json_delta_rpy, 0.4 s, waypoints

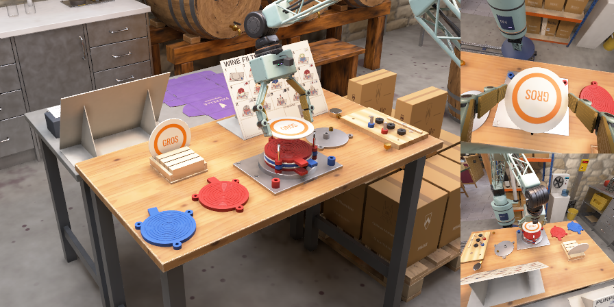R 743 321 130, -44 1 -90, 1 100 0, 158. Camera -432 1355 899, 72 -49 -48, -57 -82 -2

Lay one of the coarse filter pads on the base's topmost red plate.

{"arm": {"position": {"x": 0.5, "y": 0.2, "z": -18.4}, "rotation": {"roll": -0.1, "pitch": -0.2, "yaw": 0.0}, "grip": 0.86}}
